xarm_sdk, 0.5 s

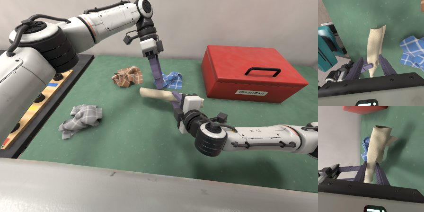R 464 -29 888, 85 29 -45, -47 1 -88, 32. L 500 37 931, -45 -30 -84, 88 -1 -47, 60. Base. Head 6 54. Camera 142 7 1268, 58 6 -81, 10 -99 0
right.set_servo_cartesian([464.2, -28.9, 888.5, -116.8, 8.6, -75.2])
right.set_gripper_position(211)
left.set_servo_cartesian([500.2, 37.0, 930.6, -150.5, 15.9, 98.0])
left.set_gripper_position(397)
base.move(0.0, 0.0, 0.0)
head.move(5.8, 54.4)

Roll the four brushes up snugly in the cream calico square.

right.set_servo_cartesian([464.1, -28.8, 888.7, -116.7, 8.6, -75.1])
right.set_gripper_position(204)
left.set_servo_cartesian([491.4, 29.1, 902.9, -150.5, 16.0, 97.9])
left.set_gripper_position(364)
base.move(0.0, -0.1, 0.0)
